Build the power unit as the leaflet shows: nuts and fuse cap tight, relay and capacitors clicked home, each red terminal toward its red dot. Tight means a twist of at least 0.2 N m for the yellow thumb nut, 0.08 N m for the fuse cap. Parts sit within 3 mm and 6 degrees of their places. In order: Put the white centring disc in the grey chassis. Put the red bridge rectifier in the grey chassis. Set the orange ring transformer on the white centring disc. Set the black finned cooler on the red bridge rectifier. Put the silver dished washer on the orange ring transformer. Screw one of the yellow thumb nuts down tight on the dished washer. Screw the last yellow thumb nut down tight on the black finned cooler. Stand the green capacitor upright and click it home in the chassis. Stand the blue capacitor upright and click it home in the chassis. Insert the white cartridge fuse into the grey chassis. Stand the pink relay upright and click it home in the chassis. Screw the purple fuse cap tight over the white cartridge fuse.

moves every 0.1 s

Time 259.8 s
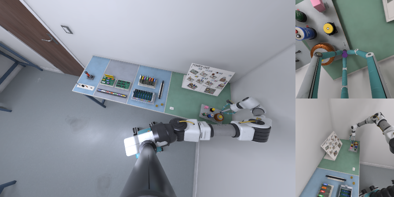C569 R697752307500600500595500530017t500486700i513508699m487507700e638633253

Rt500503499i498498499m505497498
Rt500507497i494496497m511494496
Rt500509498i493495497m512494497
Ri492496497m510494497
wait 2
R498498500500522500500t500508497i491495497m511493496
R498498500500544500500t500509497i490494496m512492495
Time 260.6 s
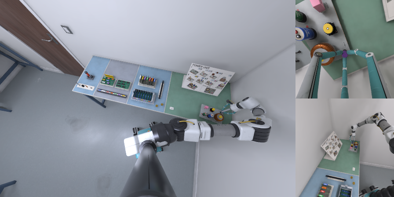C569 R697752307500600500597500526015t500486700i512507699m488507700e638633253

R498498500500561500500t500510497i489494496
R499498500500566500500
R499498500500567500500
R499498500500567500500
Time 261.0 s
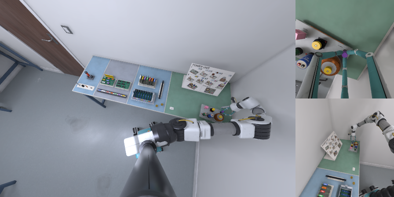C569 R697752307500600500593500462015t500487699i512507699m488507700e638630256

R499498500500567500500
R499498500500567500500
R499498500500567499500
R499498500500567499500t500511496i488493495m514490494e500502513
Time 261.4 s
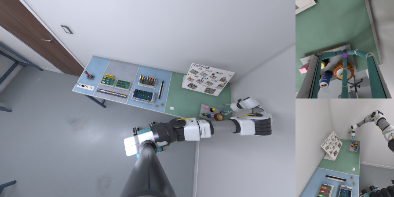C569 R697752307499600500528500404015t500487699i512507699m488507700e637627260

R499498500500567500500
R499498499500567500500i487493495m515489494
R499498499500567500500t500511496i486492494m516489493
R498498499500567500500t500508497i489494496m513491495
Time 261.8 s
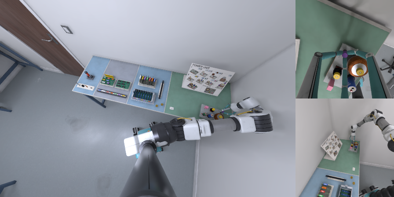C569 R697752307499600500460500408015t500487699i512508699m488507700e636625263

R498498500500567500500
R498498500500567500500
R498498500500567500500m512491495
R498498500500567500500
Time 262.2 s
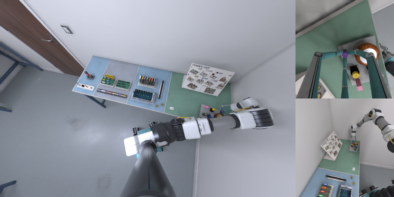C569 R697752307499600500403500474015t500487699i512507699m488507700e635622268

R498498500500567500500
R498498500500567500500
R498498500500567500500t500510497i487494495m512490495
R498498500500567500500t500509497i487495495m511491495
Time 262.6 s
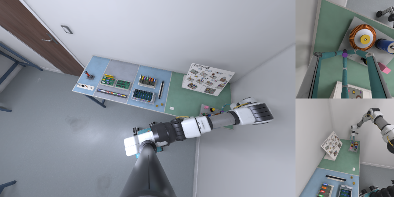C569 R697752307500600500414499551015t500486699i512507699m489507700e633620273

R498498500500567500500
R498498500500567500500
R498498500500567500500t500511497e498506516
R498498500500567500500
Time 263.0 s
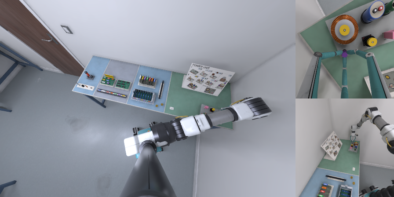C569 R697752307500600500477500597015t500486699i512507699m488506700e632618279

R498498501500567500500
R498498501500564500500t500509497i490496496m510494496
R498498501500550500500t500503499i497498499m504498499
Rt500499500i501500500m500501500
